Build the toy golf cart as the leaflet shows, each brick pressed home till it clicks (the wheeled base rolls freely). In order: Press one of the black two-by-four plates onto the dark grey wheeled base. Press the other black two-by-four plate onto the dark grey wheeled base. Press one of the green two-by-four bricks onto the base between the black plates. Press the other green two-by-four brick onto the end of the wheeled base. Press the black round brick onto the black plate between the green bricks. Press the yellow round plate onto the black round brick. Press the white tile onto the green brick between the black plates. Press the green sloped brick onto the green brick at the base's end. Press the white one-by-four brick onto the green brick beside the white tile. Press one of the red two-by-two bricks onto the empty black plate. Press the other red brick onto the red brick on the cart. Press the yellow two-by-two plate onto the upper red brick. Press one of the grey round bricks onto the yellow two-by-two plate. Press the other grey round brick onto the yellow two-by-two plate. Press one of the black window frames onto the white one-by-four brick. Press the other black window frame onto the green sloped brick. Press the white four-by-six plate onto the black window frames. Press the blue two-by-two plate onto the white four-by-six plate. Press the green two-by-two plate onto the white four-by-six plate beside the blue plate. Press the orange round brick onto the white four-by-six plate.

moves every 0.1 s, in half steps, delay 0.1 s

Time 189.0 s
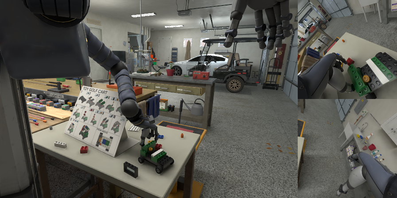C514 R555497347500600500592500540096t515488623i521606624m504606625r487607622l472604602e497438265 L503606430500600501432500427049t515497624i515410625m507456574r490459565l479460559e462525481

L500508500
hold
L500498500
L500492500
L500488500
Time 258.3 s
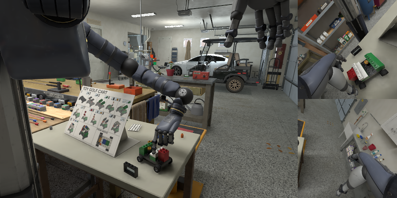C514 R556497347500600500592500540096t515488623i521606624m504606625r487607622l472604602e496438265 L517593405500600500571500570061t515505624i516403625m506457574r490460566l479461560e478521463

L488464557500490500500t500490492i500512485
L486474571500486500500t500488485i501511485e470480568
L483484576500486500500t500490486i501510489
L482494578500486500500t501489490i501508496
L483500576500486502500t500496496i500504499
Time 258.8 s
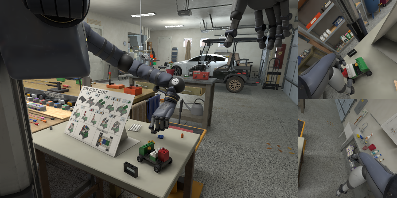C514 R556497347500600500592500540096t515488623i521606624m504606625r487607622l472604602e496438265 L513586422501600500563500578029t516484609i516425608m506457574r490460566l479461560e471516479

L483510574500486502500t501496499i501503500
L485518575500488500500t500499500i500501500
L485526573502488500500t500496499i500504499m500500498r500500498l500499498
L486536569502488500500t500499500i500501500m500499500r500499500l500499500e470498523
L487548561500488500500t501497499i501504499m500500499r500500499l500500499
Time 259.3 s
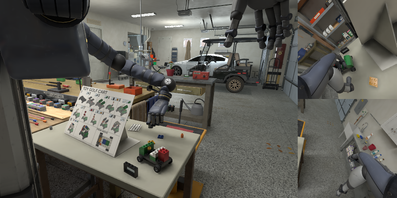C514 R555497347500600500592500540096t515488623i521606624m504606625r487607622l472604602e496438265 L508591442500600500553500585020t516478606i517430607m506457573r490460565l479461559e459516491

L489556551500490500500t501499500i500499501m500500501r500500501l500500501
L491564537500494500500
L493568527500496500500
L497562518502496500500
L498550510
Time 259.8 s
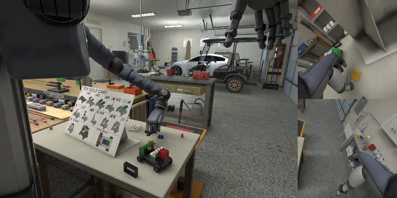C514 R555497347500600500592500540096t515488623i521606624m504606625r487607622l472604602e496438265 L506607454500600500547500588019t517477606i517430608m506456574r490460566l478461559e455521490

L500534502
L500522500
L500512500
hold
hold
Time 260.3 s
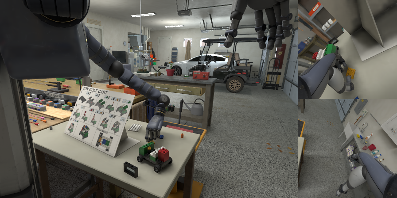C514 R556497347500600500592500540096t515488623i521606624m504606625r487607622l472604602e496438265 L506615454500600500546500589019t517477606i517430608m506456574r490460566l478461559e456525485

hold
L498502502
L498506502
L498510502498498500500
L500512500
L500510500
L500506500
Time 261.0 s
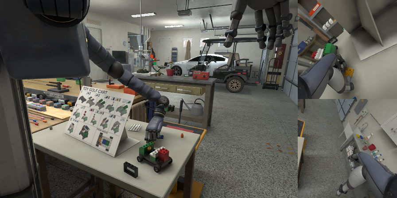C514 R555497347500600500592500540096t515488623i521606624m504606625r487607622l472604602e496438265 L505616455500600500545500589019t517477606i517430608m506456574r490460566l478461559e456526485

L500506500
L500506500
L498504500
hold
hold
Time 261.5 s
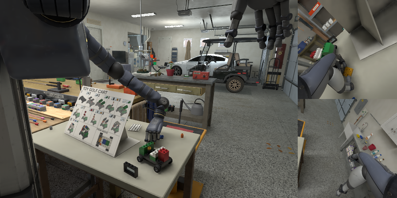C514 R556497347500600500592500540096t515488623i521606624m504606625r487607622l472604602e496438265 L506618455500600500545500589019t517477606i517430608m506456574r490460566l478461559e456526484

L500500500
Lt500496500i500504500
Lt500495500i500505500
Lt500499500i501505500
Li500502499
Lt500496498i501505498m500500498r500500498l501500499
Lt501491497i501507497m500500497r500500497l501500497
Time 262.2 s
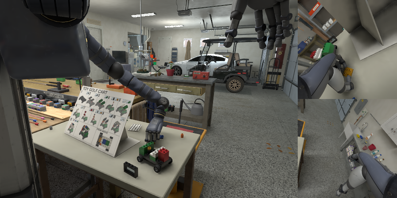C514 R555497347500600500592500540096t515488623i521606624m504606625r487607622l472604602e496438265 L505618455500600500545500589016t517476607i517433608m506456574r490460566l478461559e456526484

Lt501490496i502508496m500500497r500500497
Lt501489496i502510496m500500497r500500497l501500497
Lm500500497r500500497
Lm500500497r500500497l500500498
Lm500500497r500500497l500500498
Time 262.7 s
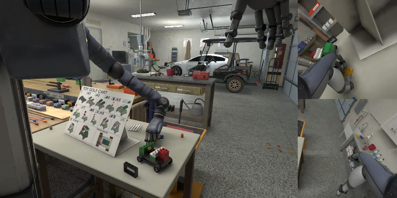C514 R555497347500600500592500540096t515488623i521606624m504606625r487607622l472604602e496438265 L505618455500600500545500589016t517475607i518433608m506456569r490460562l479461556e456526484

hold
L500494500500504500500m500500497r500499497l500499498
L502486500500508500500
L508468503500518500500m500500497l500499498e515478509
L511450504500528500500
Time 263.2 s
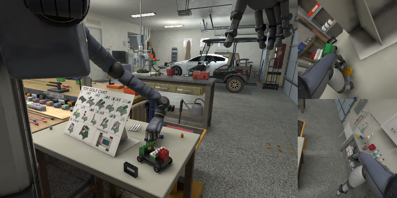C514 R556497347500600500592500540096t515488623i521606624m504606625r487607622l472604602e496438265 L506617455500600500548500588016t517475607i518433608m506456565r490459557l479460552e457526484

L519422505500546500500m500499498r499499499l500499499
L524400504500560500500
L530384503500566500500
L530378503502568500500i501510496r500498499e548434502
L529376499502566500500e549430500
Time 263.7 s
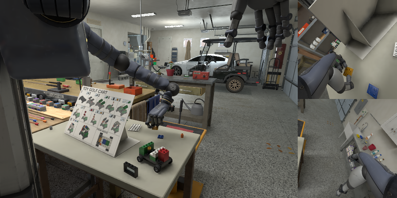C514 R556497347500600500592500540096t515488623i521606624m504606625r487607622l472604602e496438265 L511594456501600499582500558016t517475607i518433608m506455562r490458556l478458551e465514487

L529374495500562502500e545428496
L528374491500556502500e548410492
L529374487502550500500e549388488
L526376478502542500500e544382481
L524378468500530502500e535400476
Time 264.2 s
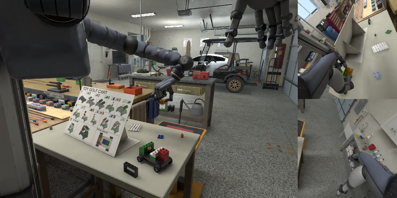C514 R556497347500600500592500540096t515488623i521606624m504606625r487607622l472604602e496438265 L518563455501600500600499509016t517475607i517432608m506455562r490457556l478458551e478490486

L521386451500506502500
L516400434500484502500
L507434426500460500500
L501472427500440500500e505498493
L496506432498432502500e499510504
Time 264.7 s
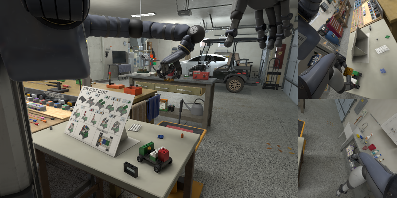C514 R556497347500600500592500540096t515488623i521606624m504606625r487607622l472604602e496439265 L524532440501600500600499507016t517475607i517432608m506455562r490457556l478458551e485473479

L493526438498430500500e491518515
L490544443500430500500e484530522
L489552447498430500500e481534525
L489564449498430500500e474538530
L486576453498430500500e475542528
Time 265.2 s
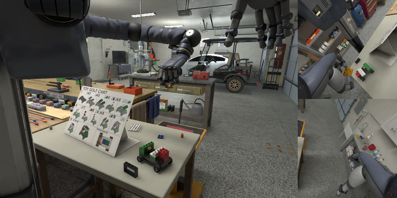C514 R556497347500600500592500540096t515488623i521606624m504606625r487607622l472604602e496438265 L522538423500600501576500565016t517475607i517432608m506455562r490457556l478458551e483478482

L486588455498430500500e473546526
L488600455498430498500e476548518
L489616459498434498500e480552511
L488624463498442498500e484558501
L491630472498454498500e490566488
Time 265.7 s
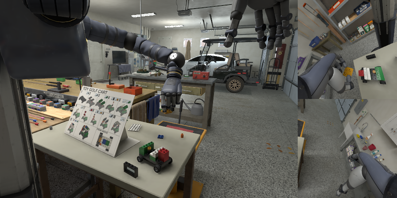C514 R556497347500600500592500540096t515488623i521606624m504606625r487607622l472604602e496438265 L519560411500600501528499596016t517475607i517432608m506455562r490457556l478458551e477490487

L494628479498464498500e491568480
L494606489498478498500e491560480
L495578495498488498500e493546483
L498550500
L498530500
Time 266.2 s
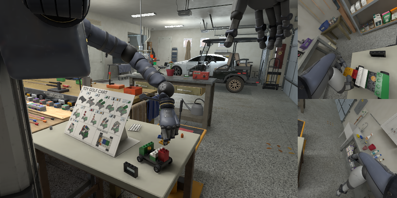C514 R556497347500600500592500540096t515488623i521606624m504606625r487607622l472604602e496438265 L517590405500600500496500600016t517475607i517432608m506455562r490457556l478458551e475505483

L500516500
L500508500
hold
hold
L500500500
hold
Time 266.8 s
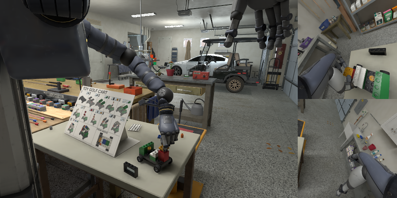C514 R556497347500600500592500540096t515488623i521606624m504606625r487607622l472604602e496438265 L517597405500600500494500600016t517475607i517432608m506455562r490457556l478458551e474508481

hold
L498500498500502500500
L496500497502504500500
L496502497
hold
L500504500
L502504500
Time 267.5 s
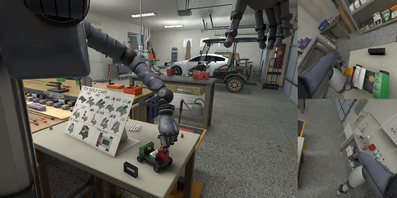C514 R556497347500600500592500540096t515488623i521606624m504606625r487607622l472604602e496438265 L517597405500600501496499600016t517475607i517432608m506455562r490457556l478458551e475508481

L502504498
L502504498
hold
L500504500
Lt500491497i501509497
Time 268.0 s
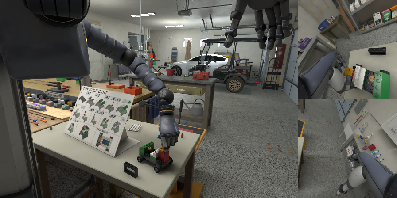C514 R555497347500600500592500540096t515488623i521606624m504606625r487607622l472604602e496438265 L517598404500600501496499600016t517475607i517432608m506455562r490457556l478458551e475509480

Li501510496
Lt501490496i502510496
hold
hold
L498506502
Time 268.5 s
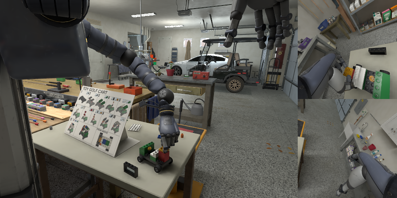C514 R555497347500600500592500540096t515488623i521606624m504606625r487607622l472604602e496438265 L517598404500600500496500600016t518475607i517432608m506455562r490457556l478458551e475509480

L498510502
L498516500
L496518499
L496520501
L496522501
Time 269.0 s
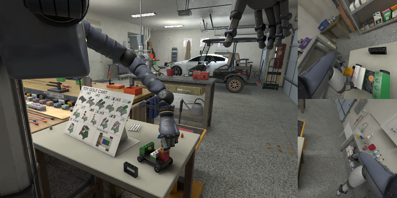C514 R555497347500600500592500540096t515488623i521606624m504606625r487607622l472604602e496438265 L517599404501600500496500600016t518475606i518432607m506455562r490457556l478458551e475510479

L496524501
L494528501
L502500500500500500500
hold
hold
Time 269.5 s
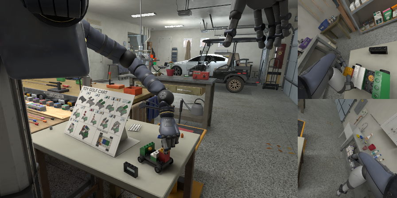C514 R555497347500600500592500540096t515488623i521606624m504606625r487607622l472604602e496438265 L518599404501600500495500600016t518475606i518432607m506455562r490457556l478458551e475511479

hold
hold
hold
L498502502
L500500500
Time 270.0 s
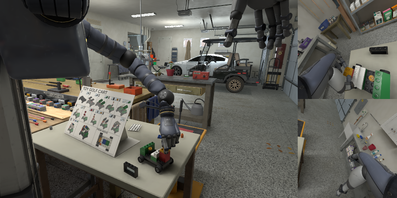C514 R555497347500600500592500540096t515488623i521606624m504606625r487607622l472604602e496438265 L518599404501600500495500600016t518475607i518432607m506455562r490457556l478458551e475511479

L500500500
hold
hold
Lt500495498i501505498
Lt500500499i500501500
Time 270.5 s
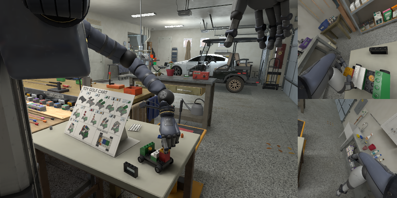C514 R556497347500600500592500540096t515488623i521606624m504606625r487607622l472604602e496438265 L518599404501600500495500600016t518475607i518433608m506455562r490457556l478458551e474511479

Lt500502500i500498500
Lt500503500i500497500
hold
Lt499501500i499498500m500501504r500502504l500501503
hold
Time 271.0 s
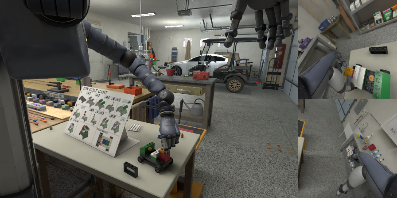C514 R556497347500600500592500540096t515488623i521606624m504606625r487607622l472604602e496438265 L518599404501600500495500600020t518478607i518430608m506455562r490457556l478458551e474511479

Lr500501502
hold
hold
L500494502
L499488504500500502500
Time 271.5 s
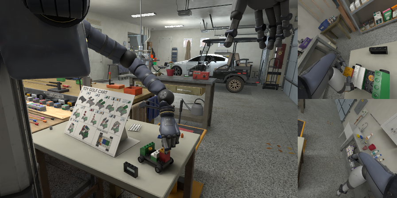C514 R556497347500600500592500540096t515488623i521606624m504606625r487607622l472604602e496438265 L518599404501600500495500600020t517478607i517429608m506456566r490458559l478459554e474511479

L503480519501502508500t500499500m500500504r500500502l500500502
L503474539499504516500m500500506r500500503
L502478571499506518500m500500506r500500504
L492490606495506517500l501500502e469494537
L478500626492504513500m500500502r500500502e453498551
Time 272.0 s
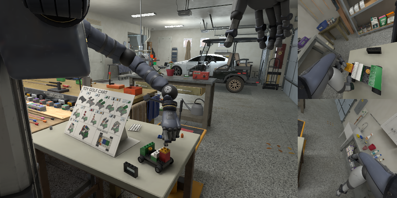C514 R556497347500600500592500540096t515488623i521606624m504606625r487607622l472604602e496438265 L518594413492600500498500600019t517477607i517429608m506456572r490458562l478459556e473509483

L463508628489502504500r500500502l500500502e435502558
L450514623488500498500e423504560
L440516620489498494500r500501501e415502556
L433520614492498490500r500501501l501501501e412502552
L428520611494500489500e413500544
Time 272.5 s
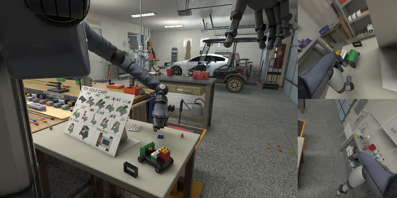C514 R556497347500600500592500540096t515488623i521606624m504606625r487607622l472604602e496438265 L507596446489599490499510599019t517477607i517429608m506456574r490459565l478460558e454509498

L422520606494500489500e412494537
L419522604496500489500l500501501e416492530
L415522601497500491500e423492523
L414520599499500492500e430490518
L412522596503498492500e436486515
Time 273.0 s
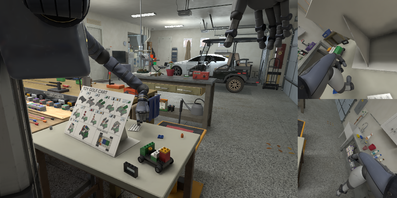C514 R555497347500600500592500540096t515488623i521606624m504606625r487607622l472604602e496438265 L486601475499599485500515599019t517477607i517429608m506456574r490459566l478461560e430507508

L412522594505498495500
L411522592509500497500
L411520592512498500500
L420520585512496502500
L435518570513496504500
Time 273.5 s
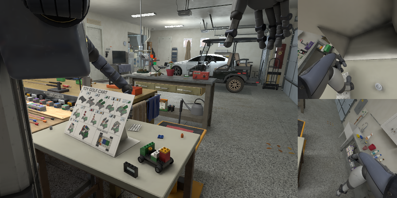C514 R555497347500600500592500540096t515488623i521606624m504606625r487607622l472604602e496438265 L462607502504599491499509600019t517477607i517429608m506456574r490459566l478461560e415504510

L455514551511498506500e492494501
L472510534509498506500e502496502
L487508518506498503500
L495504507
L500502500502500502500
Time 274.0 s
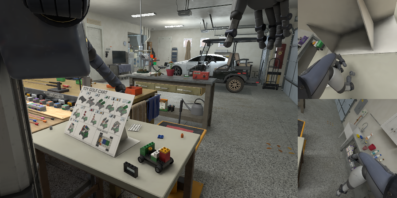C514 R556497347500600500592500540096t515488623i521606624m504606625r487607622l472604602e496438265 L450611515500600499496501600019t517477607i517429608m506456574r490459566l478461560e412504511

L500500500
L500500500500500500500
L498502500t500499500i500501500
L498508498t500496499i501504499m500500499r500500499l501499499
L500516498t500499500i500501500m500500501r500500501l501500500
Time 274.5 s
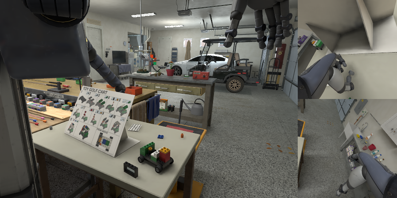C514 R555497347500600500592500540096t515488623i521606624m504606625r487607622l472604602e496438265 L450611515500600500496500600019t517477607i517429608m506456574r490459566l478461560e412504511

L500520498t500496499i501504499m500500499r500500499l500500499
L500520500t500501500i500501500m500500501r500500501l500500501
L500520500t500497499i500504499m500500499r500500499l500500499
L500516500t500501500i500501500m500500501r500500501l501500500
Lt500497499i500504499m500500498r500500499l500500499
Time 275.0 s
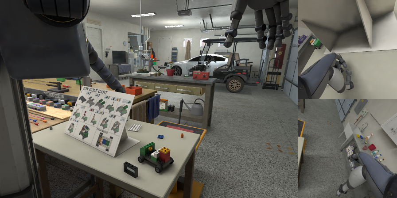C514 R555497347500600500592500540096t515488623i521606624m504606625r487607622l472604602e496438265 L450616515500600500496500600014t517474606i518433607m506457574r490460566l479461559e414508509

Lt500501501i500498501m500500501r500500501l500500501
hold
hold
Lt500496500i500504500
hold
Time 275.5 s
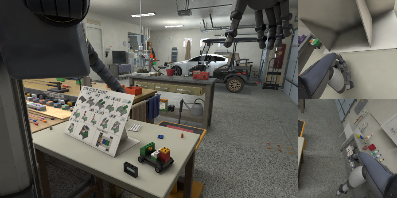C514 R555497347500600500592500540096t515488623i521606624m504606625r487607622l472604602e496438265 L450617515500600500496500600014t517473606i518433607m506457574r490460566l479461560e415509509

Lt500496500i500505500
Lt500497500i500505500
Li500505500
Lt500498500i500505500
Lt500501499i500501499
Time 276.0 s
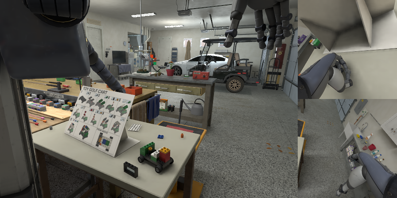C514 R555497347500600500592500540096t515488623i521606624m504606625r487607622l472604602e496438265 L450617515500600500496500600005t517468607i518440608m506457574r490460566l479461560e415509509

Lt501497497i501504497m500500497r500500498l500500498
Lt501493496i501507496r500500497l501500497
Lt501492497m500500497r500500497
Lt501492497i502509496m500500497r500500497l501499497
Lt501492497m500500497r500500497
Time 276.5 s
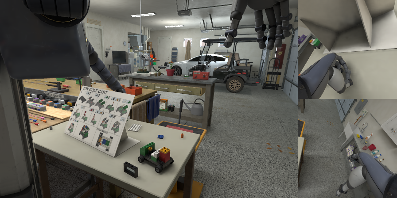C514 R555497347500600500592500540096t515488623i521606624m504606625r487607622l472604602e496438265 L450617515500600500496500600004t518467606i518441607m506457571r490460564l479461557e415509509

Lt501491496i502510495m500500497r500500497l500500498
Lm500500497r500500497l500500498
hold
L500498498500500498500m500500497r500499497l500499498
L503492494
